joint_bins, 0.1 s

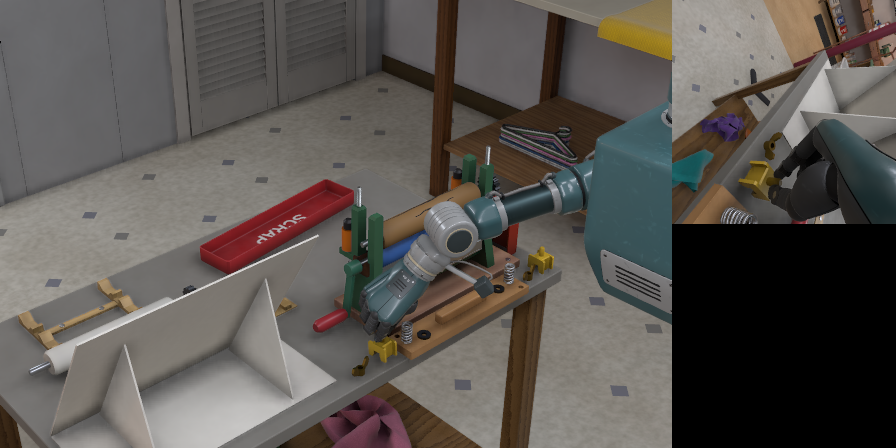R joints 49 29 -81 92 52 -41 -38, 510 48 55, 41 -6 -91, -5 99 -9, 1, tips 15 32 125, 16 53 126, 6 44 68, -10 41 61, -21 40 55. Torso joints 796. Base. Camera -479 1069 1116, 63 -58 -51, -68 -73 -1

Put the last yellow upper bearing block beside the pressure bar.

127 128 128 127 128 129 128 0 128 128 128 128 129 128 128 128 128 128 128 128 128 128 128 128 128 128 128
